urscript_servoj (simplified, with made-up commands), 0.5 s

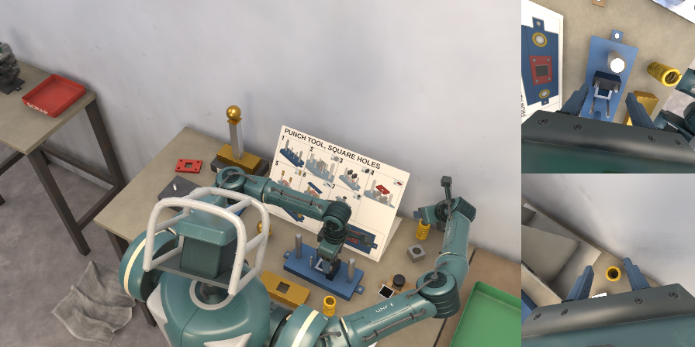R joints 105 42 -122 58 -40 49 -49, 669 -301 125, 43 44 -78, 71 -70 0, 54. L joints 92 -7 -89 79 92 -92 -4, 395 -124 102, 0 1 -100, -100 -1 0, 67. Torso joints 316. Base. Camera -396 -442 1429, 55 38 -75, 52 -85 -5
right: servoj([1.8358, 0.7387, -2.1364, 1.0067, -0.6946, 0.8558, -0.8522])
right: rq_move(129)
left: servoj([1.6081, -0.1233, -1.5510, 1.3792, 1.6019, -1.6057, -0.0625])
left: rq_move(100)
set_torso([0.316])
set_base([0.000, 0.000, 0.0000])

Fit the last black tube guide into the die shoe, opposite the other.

right: servoj([1.8340, 0.7385, -2.1361, 1.0059, -0.6942, 0.8549, -0.8532])
left: servoj([1.6543, 0.0640, -1.5232, 1.7988, 1.6887, -1.6589, 0.4059])
left: rq_move(79)
set_base([0.000, 0.000, 0.0001])
